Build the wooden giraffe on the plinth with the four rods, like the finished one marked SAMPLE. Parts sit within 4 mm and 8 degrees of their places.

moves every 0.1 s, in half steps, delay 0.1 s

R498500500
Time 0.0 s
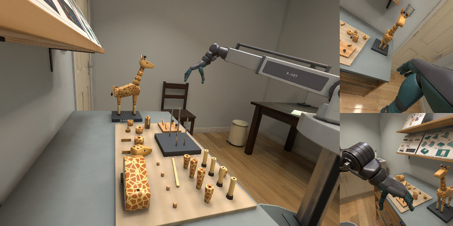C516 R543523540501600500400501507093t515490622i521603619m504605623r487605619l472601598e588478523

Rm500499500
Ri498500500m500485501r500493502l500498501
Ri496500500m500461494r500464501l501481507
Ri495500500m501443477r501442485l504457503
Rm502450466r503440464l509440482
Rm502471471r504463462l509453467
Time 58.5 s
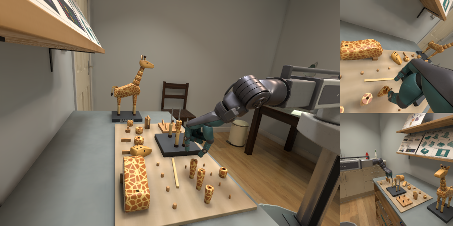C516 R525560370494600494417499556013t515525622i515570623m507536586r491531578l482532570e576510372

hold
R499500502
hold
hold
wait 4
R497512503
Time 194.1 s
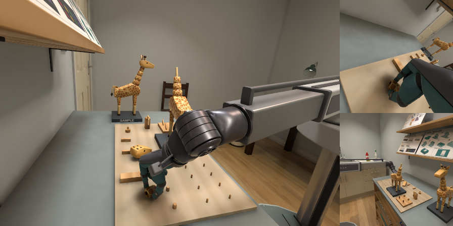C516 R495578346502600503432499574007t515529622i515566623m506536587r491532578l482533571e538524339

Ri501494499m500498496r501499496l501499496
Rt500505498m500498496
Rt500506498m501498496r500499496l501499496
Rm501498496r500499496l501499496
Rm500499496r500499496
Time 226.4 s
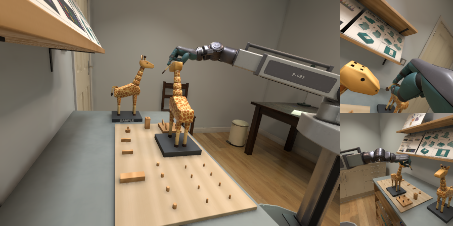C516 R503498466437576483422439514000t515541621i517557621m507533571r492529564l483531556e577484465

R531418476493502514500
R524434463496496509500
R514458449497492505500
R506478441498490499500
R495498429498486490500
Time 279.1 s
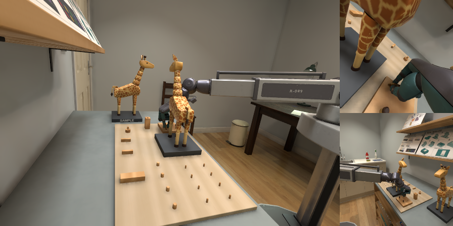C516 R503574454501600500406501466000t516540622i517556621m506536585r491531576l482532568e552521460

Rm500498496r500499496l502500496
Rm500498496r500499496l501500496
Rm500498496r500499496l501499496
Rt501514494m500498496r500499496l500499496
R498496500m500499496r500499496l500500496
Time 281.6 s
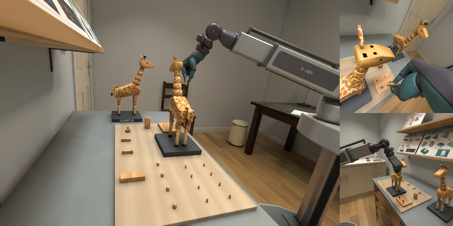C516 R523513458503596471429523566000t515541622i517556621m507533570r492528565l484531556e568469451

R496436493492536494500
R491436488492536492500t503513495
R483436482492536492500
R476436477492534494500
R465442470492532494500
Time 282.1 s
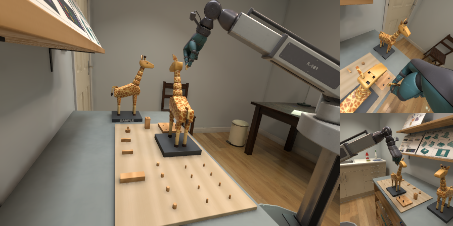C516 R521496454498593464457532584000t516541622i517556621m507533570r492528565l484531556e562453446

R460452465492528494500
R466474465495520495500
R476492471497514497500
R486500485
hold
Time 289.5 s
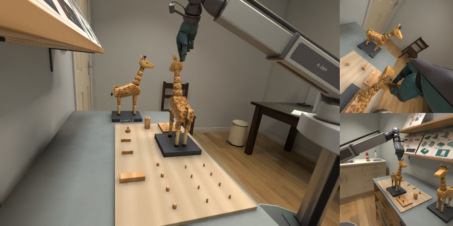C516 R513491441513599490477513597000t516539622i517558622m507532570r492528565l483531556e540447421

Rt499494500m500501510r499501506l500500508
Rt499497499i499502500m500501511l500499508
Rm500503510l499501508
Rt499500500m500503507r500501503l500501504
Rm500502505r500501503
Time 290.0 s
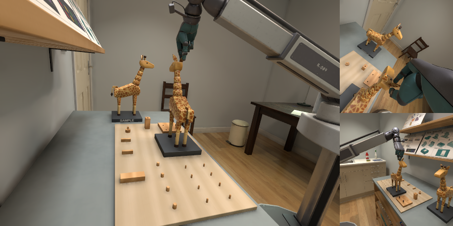C516 R513491441513599490477513597000t516533622i516562622m507535583r492529572l482531565e540447421

Rr500501503l500501502
Rr500501503l500501502
Rr500501503l500501502
Rl500500504
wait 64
R510488506
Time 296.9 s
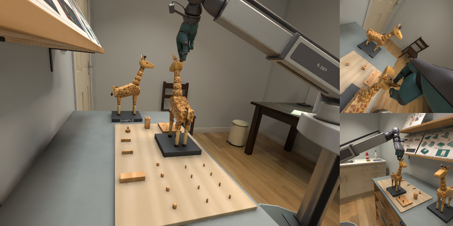C516 R513491441513599490477513597001t515533622i516562622m507536586r492531578l482532570e540447421

R519478510
R522482513
R520492514500496500500
R522506513500492500500
R524516515502492500500
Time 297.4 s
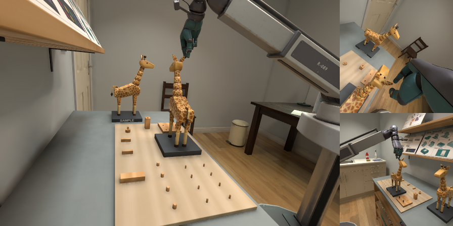C516 R518488444513599490476513596001t515533622i516562622m507536586r492531578l482532570e545445423

R515514511
R503504505500498500500
R499500502
hold
hold
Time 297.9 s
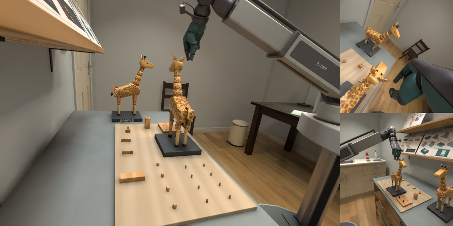C516 R521490445513599491472512595001t515533622i516562622m507536586r492531578l482532570e549447424

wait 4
Rt500498500i499504500m500501502
Rt500488502i500516501m499508513
Rt500473503i502530500m498525530
Rt500465500i506534497m499555533
Rt500471498i506525496m500554523
Rt500482497i506513497m502541507
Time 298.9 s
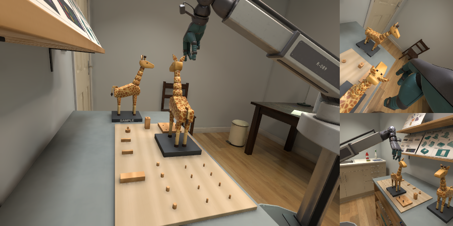C516 R521490445513599491472512595067t515503625i519596621m504574621r492531578l482532570e549447424

Rm502521499
hold
Ri500499500m500502499
R503508503t500503500i500496501m500495500
R510516508500496500500t500507500i500493502m500491500
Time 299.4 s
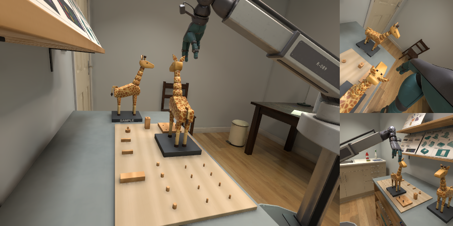C516 R521490445513599491472512595093t515490622i524602619m506604623r492531578l482532570e549447424

R517528510502492500500t500510500i500491503m500490500
R519540512502488500500t500511500m500489500
R517552512504484499500t500511500i500494502m500489500
R514562515504478499500t500511500i500493501m500489500
R512564514504476499500t500509500i500491501m500489500
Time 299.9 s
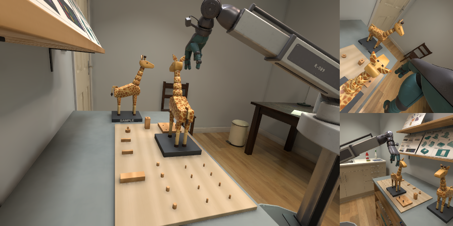C516 R526501448514599495462510592069t515506622i524591622m506587623r492531578l482532570e555455426

R507562511504476501500t500507500i500490500m500489500
R504560509504476501500t500506500i500489500m500489500
R502558510504476501500t500506500i500490500m500489500
R499556511504474501500t500506500i500490500m500489500
R496554509504474499500t500507500i500490500m500495500
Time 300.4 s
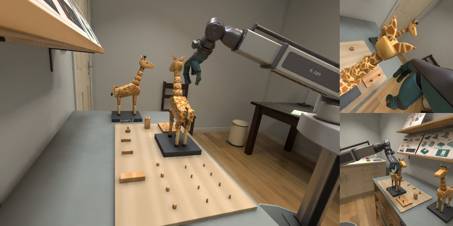C516 R528517451515599502442507581041t515517622i524575623m506570623r492531578l482532570e563471428

R494554508504476499500t500507500i500489500m500495500
R492552508504476501500t500508500i500494500m500496500
R492552508506476500500t500509500i500495500
R492552508506476500500t500506500
R490552509504476501500t500506500
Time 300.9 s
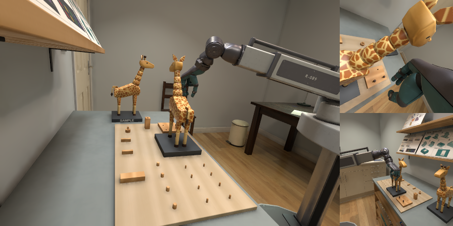C516 R526532453514598510425504566020t515528623i524563623m506562623r492531578l482532570e567484431

R487552507504476501500t500504498i500497499m500498499r500500499
R485552508504476501500t500502499i499500500m500501500
R485554508504474499500t500501500i500501500m500501500
R484558508506474499500i500501500m500501500
R481558507506476500500
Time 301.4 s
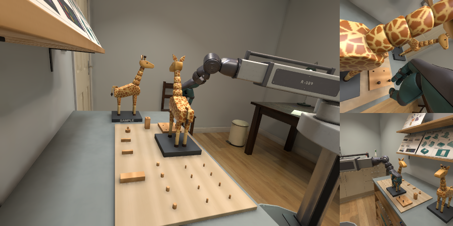C516 R523546455512598517412502547015t515533622i523562623m506563623r492532578l482532570e568496434

R481558507504478501500
R481560507504478501500
R481556507504480501500
R485548506502484501500
R490536502502490500500
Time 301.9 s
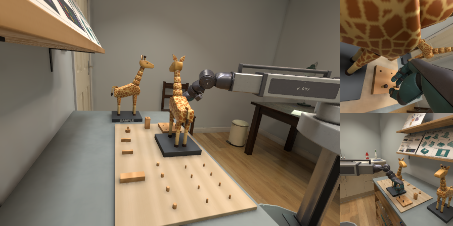C516 R517562457508597524404501528014t515533622i524562622m506562622r492532578l482532570e567510437

R494526501502494500500
R496514501
hold
hold
R500500500
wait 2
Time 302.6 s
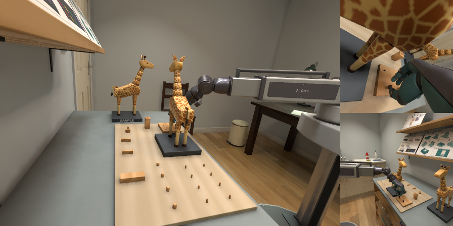C516 R516567457507597525403500524014t515533622i524562622m506562622r492532578l482532570e566515438

R500500500
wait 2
R500512502498498500500
R501524506
R500526508498500500500
R500520506
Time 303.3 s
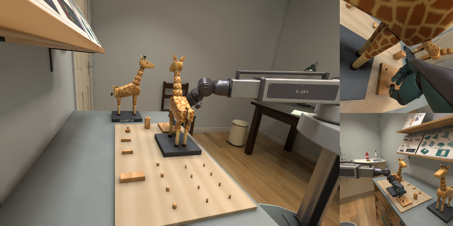C516 R517570458506597524403500523014t515533622i524562622m506562622r492532578l482532570e567517439

R501512504
hold
hold
Rt500502500i500501501m500499501
Rt500505500i500498500m500496501
Rm500495500
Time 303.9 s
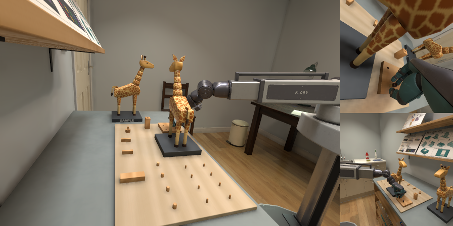C516 R517572458506597524403500524013t516534622i524563623m506562623r492532578l482532570e567520440

Rt499505500i500496499m500494500
Rt499505500i500496499m500494500
Rt500500499m500499499
Ri500501500m500500499
Rt500500499
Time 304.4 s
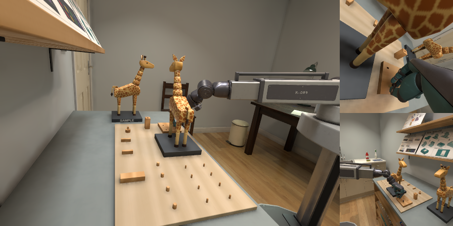C516 R517572458506597524403500524006t515537623i524558622m507558624r492532578l482532570e567519440

Rt500506499i500504501m500495499
Rt500510497i500501500m499493498r500499496l501500498
Rt500508498m499494498l502499496
Rt500504499m500497499r500499496
Ri499497499m500501500r500499496l501500497
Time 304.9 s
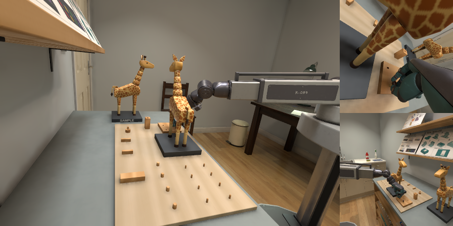C516 R517572458506597524403500524002t515541621i524562622m506553622r492531575l483531567e567520440

Rr500499496l501500498
Rt501503498i499496499r500499496l501500498
Rt501504498r500499496l501500497
R500498502m500499500r500499496
R502494501t501504499r500499496l501500498
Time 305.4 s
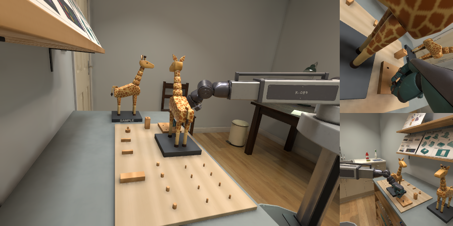C516 R517572458506597524403500524002t515541621i524562622m506554622r492529571l483531563e567520440

R502488500
R502480500t501503499m500501500r500500498
R502470501500498500500t501502500r499501499l500501501
R505456503498496500500t501503499
R513438503494490500500t501502500i499497500m500499500
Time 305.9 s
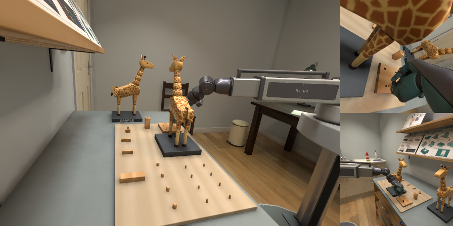C516 R518566458506597524403500523003t515540622i524562622m506554622r492529569l483531561e568516440

R523424502491484498500t501503499m500498499l501500501
R527414501489478499500i499496499m500497499r500500498l501500500
R527406501487474497500t501505498i499495499r500500497l501500499
R525402500485470498500t501506498r500500496l501500498
R521402501483470498500i499495499r500500496l501500498
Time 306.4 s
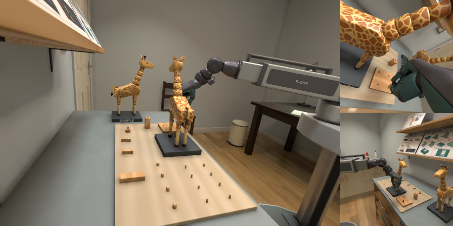C516 R524544458503599515400503504001t515540622i523562623m506551621r492529568l483531560e574498446

R514406499483470496500t501507498i499493499m500499500r500500496l501500498
R506406499482468494500
R500406498480468495500m500498500
R493406496480470495500i500495499l501500500
R482406492480470495500
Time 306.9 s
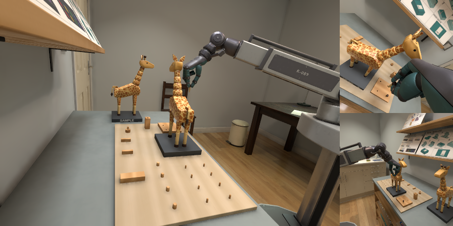C516 R527518456504600500403504475000t514540622i523561622m506550622r492529565l483531557e575476458

R473406490482470494500t503508497i499494498m500498499
R462410489482472494500
R451416487482474494500
R445428485484478496500
R445444485489482497500
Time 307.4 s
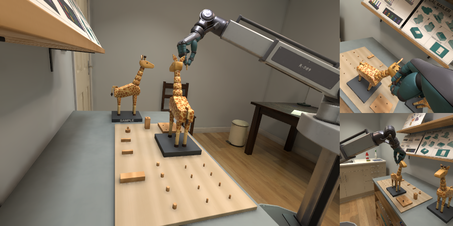C516 R519494453510598486413502450000t516541622i524561622m506550621r492529564l483531557e560455468

R455464487491488498500
R469480491494492500500
R484492496
hold
Rt500507497i499492498
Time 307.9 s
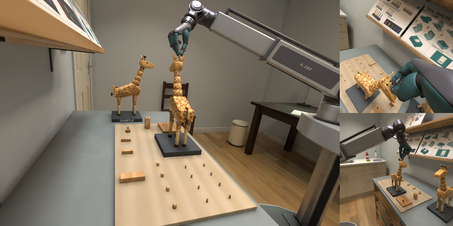C516 R510486450513597482418500443000t516541622i524561622m506550621r492529564l483531557e547448470

hold
hold
hold
R495500495500498498500
R491502488499496496500
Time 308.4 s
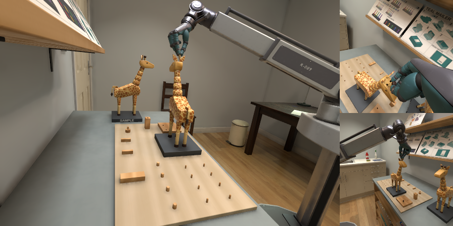C516 R510486450513597482418500443000t515540622i524561622m506549621r492529564l483531557e547448470

R491506490
R495510495
R500510498
R500508500
R496506501
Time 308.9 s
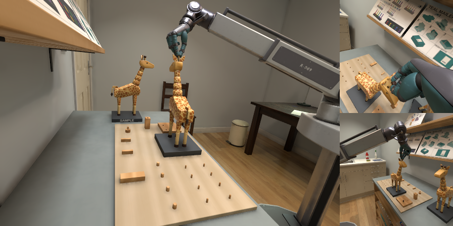C516 R509488448515597481419501442000t515540622i524561622m506549621r492529564l483531557e544449468

R495504503
R495502503
R495502503500500502500
R500502500505500511500
R507500496511500518500
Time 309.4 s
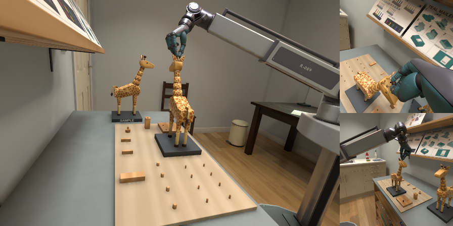C516 R508489448513597482419500442000t515540622i524561622m506549621r492529564l483531557e544450469

R513500493512500524500
R513500493513500526500
R511502495512500524500
R509502496511502520500
R506502499507502511500
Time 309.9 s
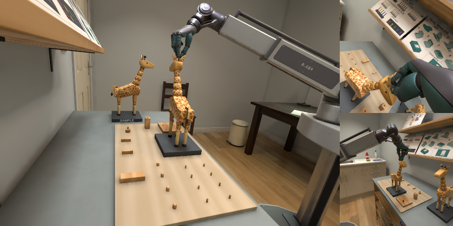C516 R510489446492599493420490441000t515540622i524561622m506549621r492529564l483531557e555452463

R500500500503500503500
hold
R499500502
hold
hold
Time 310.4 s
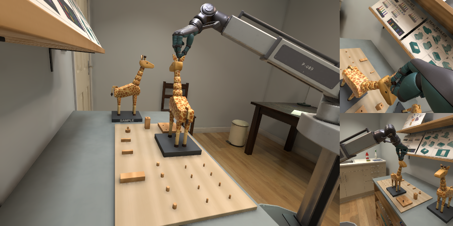C516 R511489446489599495420488441000t515540622i524561622m506549621r492529564l483531557e558452461

hold
hold
R499502502
hold
R499500502
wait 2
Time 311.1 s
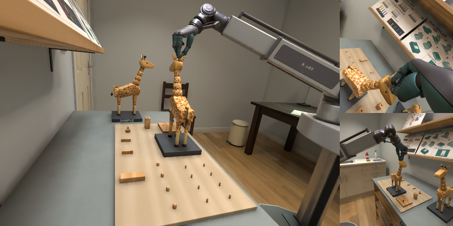C516 R511489447489599495420488441000t515540622i524561622m506549621r492529564l483531557e559452461

hold
hold
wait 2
Rt501508498m500498499
hold
hold
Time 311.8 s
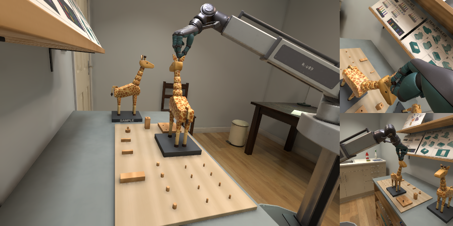C516 R511489447489599495420488441000t515540622i524561622m506549621r492529564l483531557e559452461

hold
R498506500
R498510500t501506498i499495499
Rt500502500i500498500m500499500l501500500
Rt500499500i500500499m500501500r500500499l500501500
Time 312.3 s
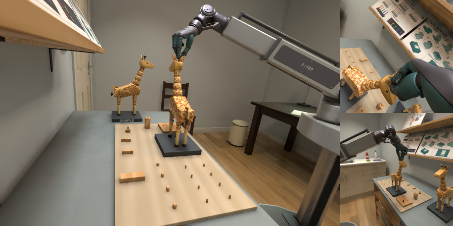C516 R511490446489599495420488441000t516540622i524561623m506549621r492529564l483531557e558453461

Ri500501500r500500501l500500501
Rt500499500m500501500r500500501l500500501
Rt500499500i500502500m500502500r499500500
Rt500497500i500506500m500504500r500500499
Rt500496500i500504499m500506500
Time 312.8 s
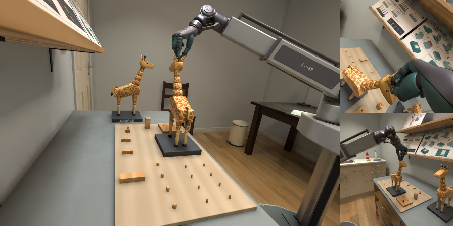C516 R511490446489599495420488441004t515539623i525564623m506551621r492529565l482531558e559453461

Rt500495500m500507501r500500503l500500504
Ri499501500m500507501r500499506
Ri499500500m500505501r499501509l500501509
Ri499499501m500503501l500501505
Rm500502501r499502506l500501506
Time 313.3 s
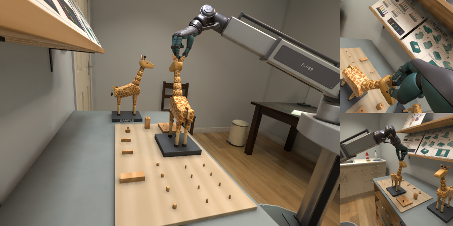C516 R511490446489599495420488441015t515534623i524568622m506560622r492529573l482531564e559453461

Rt500499499i500498500l500501502
Ri500497500r500501503l500501502
Ri500497500l500501502
Ri500497500l500500503
R499498502
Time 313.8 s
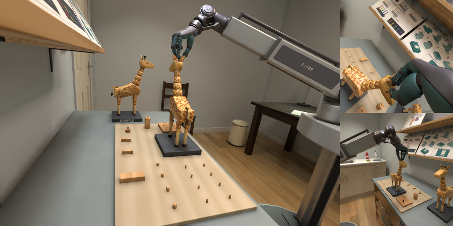C516 R511490446489599495420488441015t515533622i524564623m506562623r491531578l482533569e559453461

R499482502
R500466506i500499500
R504470516
R508484525
R513506536500502500500
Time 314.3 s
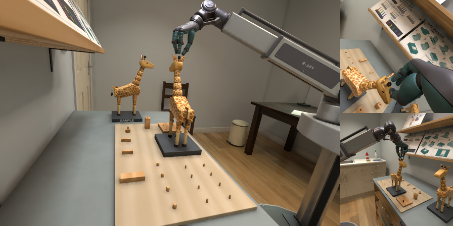C516 R511485449489599495420488441014t515533622i524562623m506562623r491531578l482532570e559449463

R516528546500506498500
R516554554497512497500
R512576557497516495500
R509592551498518492500
R505596544498520492500
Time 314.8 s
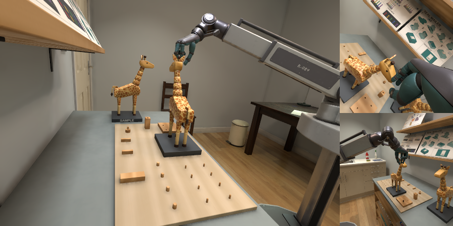C516 R516498462491599494415490449014t515533622i524562623m506562623r491531578l482532570e563458472

R499600537498524492500
R496602532498524492500
R494602526498524492500
R491602523499524494500
R490604519499524494500
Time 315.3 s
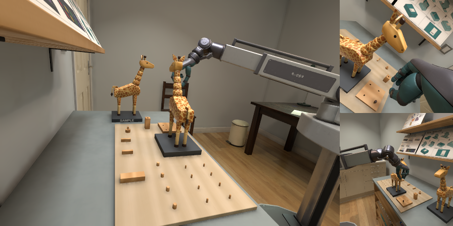C516 R516525470497600493405495469014t515533622i524562623m506562623r491531578l482532570e565480476

R489606515499522494500
R488606511499520494500
R488604509499516494500
R491596506499512496500
R493584504500506498500
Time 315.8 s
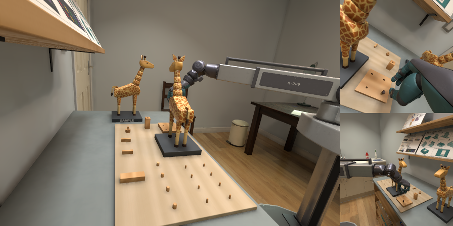C516 R513554474501600491401500486014t515533622i524562623m506562623r491531578l482532570e563503476

R496564501
R498544500
R500522500
R500506500
hold
